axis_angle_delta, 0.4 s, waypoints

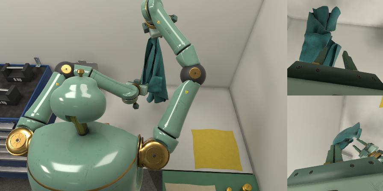R 580 -202 560, 50 -1 -87, -81 -36 -46, 2. L 536 -145 285, 84 -18 -51, 21 98 0, 50. Base. Camera -321 -246 1131, 67 7 -74, 10 -100 -1

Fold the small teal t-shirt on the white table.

right position: 0.0 0.0 0.0; rotation: 0.47 -0.05 -0.88 0.1; gripper: 0.0
left position: 3.1 -0.2 -1.3; rotation: -0.58 -0.41 -0.70 0.1
base: 0.0 0.0 0.0
